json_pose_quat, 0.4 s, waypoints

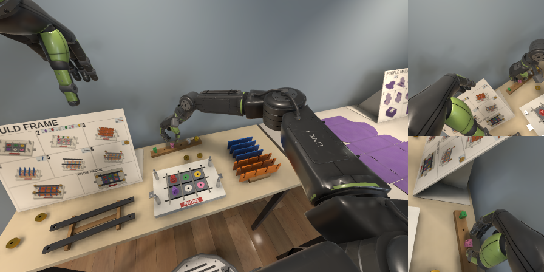R 600 -23 88, -2 -1 -100, 56 82 -3, 26, tips 15 26 124, 24 67 126, 6 67 125, -10 40 66, -22 39 60. L 444 127 424, 0 0 -100, -100 0 0, 96, tips 15 12 123, 21 -106 124, 4 -106 125, -13 -107 122, -28 -104 102. Base. Camera 103 -24 545, 70 -22 -68, -29 -96 0
{"right": {"position": [0.600, -0.023, 0.088], "rotation": [0.009, -0.296, -0.955, 0.010], "gripper": 0.026, "thumb": [0.015, 0.026, 0.124], "index": [0.024, 0.067, 0.126], "middle": [0.006, 0.067, 0.125], "ring": [-0.010, 0.040, 0.066], "little": [-0.022, 0.039, 0.060]}, "left": {"position": [0.444, 0.127, 0.424], "rotation": [0.001, 0.708, -0.707, -0.001], "gripper": 0.096, "thumb": [0.015, 0.012, 0.123], "index": [0.021, -0.106, 0.124], "middle": [0.004, -0.106, 0.125], "ring": [-0.013, -0.107, 0.122], "little": [-0.028, -0.104, 0.102]}, "base": [0.000, 0.000, 0.000]}

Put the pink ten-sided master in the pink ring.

{"right": {"position": [0.620, -0.021, 0.068], "rotation": [0.003, -0.268, -0.963, 0.005], "index": [0.024, 0.068, 0.126], "ring": [-0.010, 0.041, 0.065], "little": [-0.021, 0.039, 0.060]}, "left": {"position": [0.443, 0.128, 0.424]}}
